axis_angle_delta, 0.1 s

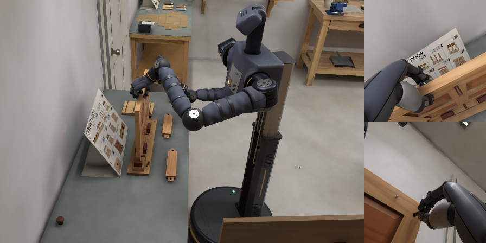R 437 -309 329, 97 -25 2, -2 1 100, 0, tips 15 40 124, 23 54 125, 6 55 125, -10 43 56, -22 42 51. L 557 -87 360, -4 -17 -99, -97 26 0, 18, tips 15 -30 124, 24 -62 126, 6 -63 126, -10 -43 56, -22 -41 51. Base. Camera 759 1440 1268, -22 -80 -56, -97 23 5

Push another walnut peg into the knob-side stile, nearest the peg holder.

right position: 0.6 -0.1 0.0; rotation: -0.31 -0.84 -0.45 1.1; gripper: 0.0; thumb: 0.0 1.0 -0.3; index: -0.1 -0.5 -0.2; middle: 0.0 -0.6 -0.3; ring: 0.0 0.0 0.0; little: 0.0 0.0 0.0
left position: 0.0 0.0 0.0; rotation: 0.07 0.25 -0.97 0.1; gripper: 0.3; thumb: 0.1 -1.1 -0.3; index: -0.1 0.8 -0.2; middle: 0.0 0.3 -0.1; ring: 0.0 0.1 0.0; little: 0.0 0.0 0.0
base: 0.0 0.0 0.0
